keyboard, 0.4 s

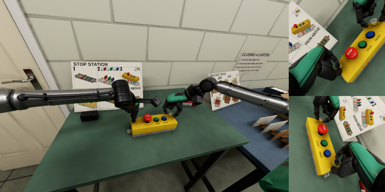R 155 339 378, 0 100 0, -85 0 53, 17, tips 15 24 125, 15 69 125, 6 43 74, -10 41 66, -22 39 60. L -29 339 336, 0 100 0, -13 -1 -99, 6, tips 16 -32 124, 16 -62 124, 6 -43 68, -10 -41 60, -21 -40 55. Base. Camera 1296, 3 53 85, 100 -5 0

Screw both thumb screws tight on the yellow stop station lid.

R> x1 L> w1 e17 x6 middle 0 0 -1 ring 0 0 -1 little 0 -1 -1
